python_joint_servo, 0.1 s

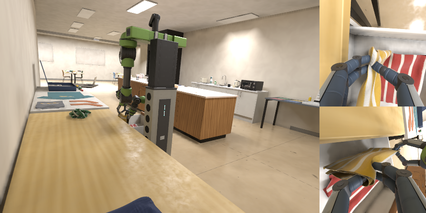R joints -74 -11 101 -9 -77 81, 301 101 813, 79 6 -61, 61 -20 77, 0, tips 0 -5 142, 12 7 144, -12 7 145. L joints -16 -1 96 26 -79 96, 484 88 802, 22 18 -96, -5 -98 -20, 0, tips 0 6 141, 12 -12 145, -12 -11 145. Torso joints 675. Base. Camera -1279 907 1309, 77 -60 -21, -60 -80 7
right.servo_j([-1.287, -0.197, 1.769, -0.163, -1.340, 1.406])
right.gripper.move(0.000)
right.move_thumb(0.000, -0.005, 0.142)
right.move_index(0.012, 0.007, 0.144)
right.move_middle(-0.012, 0.007, 0.145)
left.servo_j([-0.285, -0.023, 1.675, 0.458, -1.374, 1.679])
left.gripper.move(0.000)
left.move_thumb(0.000, 0.006, 0.141)
left.move_index(0.012, -0.012, 0.145)
left.move_middle(-0.012, -0.011, 0.145)
torso.move(0.675)
base.move(0.000, 0.000, 0.000)

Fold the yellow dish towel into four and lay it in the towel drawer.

right.servo_j([-1.230, -0.299, 1.843, -0.106, -1.275, 1.346])
right.move_thumb(0.000, 0.013, 0.131)
right.move_index(0.012, -0.008, 0.137)
right.move_middle(-0.012, -0.009, 0.137)
left.servo_j([-0.396, -0.004, 1.634, 0.388, -1.303, 1.768])
left.move_thumb(0.000, -0.012, 0.132)
left.move_index(0.012, 0.007, 0.136)
left.move_middle(-0.012, 0.006, 0.137)
